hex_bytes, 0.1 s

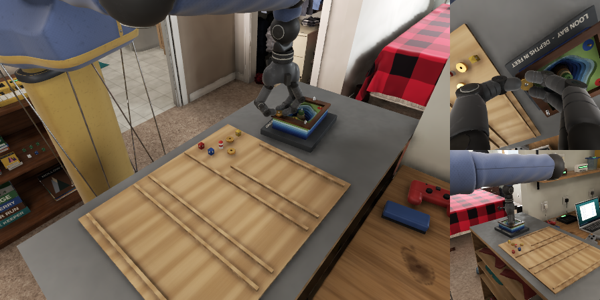R 152 499 795, 1 100 0, 96 -1 29, 9, tips 0 -18 158, 15 9 160, -15 18 159. Camera 1438, -2 63 78, 100 4 0

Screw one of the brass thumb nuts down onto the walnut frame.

7FF7FF8008007FBA55FFF800800800800800800800800800
